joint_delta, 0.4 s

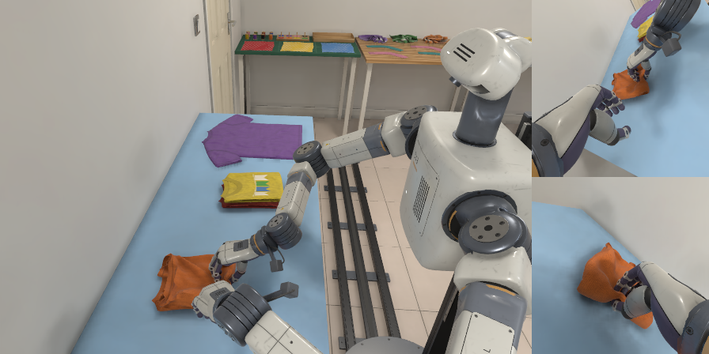R joints 58 22 -87 100 5 -74 82, 578 11 20, 30 4 -95, 95 11 30, 15, tips 15 30 124, 21 60 126, 4 61 125, -13 61 122, -28 62 109. L joints 56 62 -57 106 92 -53 -24, 539 215 132, 7 -12 -99, -53 84 -14, 33, tips 14 -23 124, 21 -71 125, 4 -71 125, -13 -72 122, -28 -73 109. Torso joints 653. Base. Camera 424 711 816, 5 -83 -55, -100 -7 1

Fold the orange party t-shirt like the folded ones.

R496501497501484501506485t500505500i500490499m500491500r500490499l500490500 L500500500500500500500501t500500500i500500500m500500500r500500500l500500500 B500500500
